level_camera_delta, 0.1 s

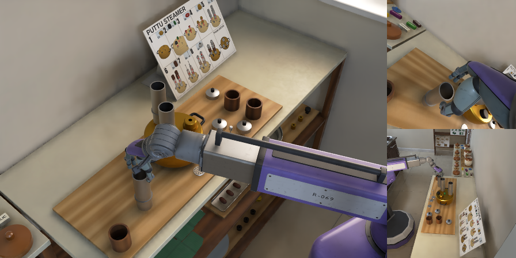R -161 969 796, 0 100 0, -69 0 72, 61, tips 15 10 122, 24 85 123, 7 86 122, -8 31 78, -18 32 70. Base. Camera 1148, -1 71 70, 100 1 0

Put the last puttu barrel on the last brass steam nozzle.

R500516501500500500501t500500500i500500500r500500499l500500500 B500500500
